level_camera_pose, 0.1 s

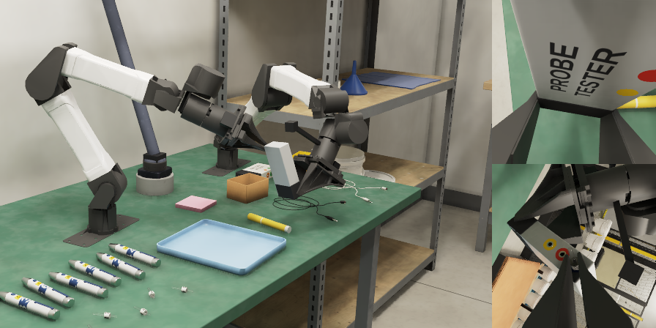R 48 383 1478, 91 40 -1, 37 -82 44, 8. L 116 474 1452, -39 79 -47, -58 19 79, 56. Camera 582, 1 28 96, 100 -3 0
R512596620591540499537418544008 L529618613461579453442519579056

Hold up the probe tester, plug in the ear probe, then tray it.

R512596620591540499537418544000 L529618613461579453442518580046
